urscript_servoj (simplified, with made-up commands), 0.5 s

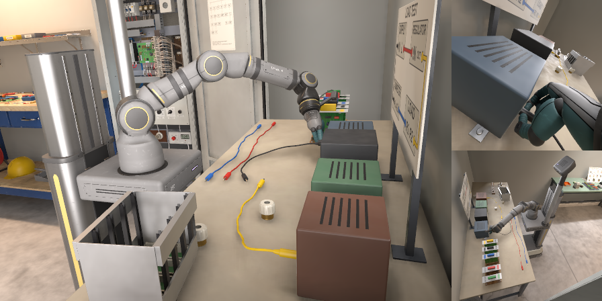R joints -38 57 -9 55 -33 80 141, 576 193 42, 33 -1 -94, -4 -100 0, 2, tips 16 28 90, 16 47 92, 6 38 53. Torso joints 520. Base. Camera 635 -840 372, -33 89 -31, 94 32 -7
servoj([-0.6666, 0.9896, -0.1497, 0.9574, -0.5806, 1.3967, 2.4587])
rq_move(250)
set_thumb([0.016, 0.028, 0.090])
set_index([0.016, 0.047, 0.092])
set_middle([0.006, 0.038, 0.053])
set_torso([0.520])
set_base([0.000, 0.000, 0.0000])

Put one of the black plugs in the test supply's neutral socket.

servoj([-0.6928, 0.8804, -0.1543, 1.0487, -0.5815, 1.4205, 2.4578])
rq_move(233)
set_thumb([0.016, 0.025, 0.090])
set_index([0.015, 0.049, 0.091])
set_base([0.000, 0.000, 0.0001])
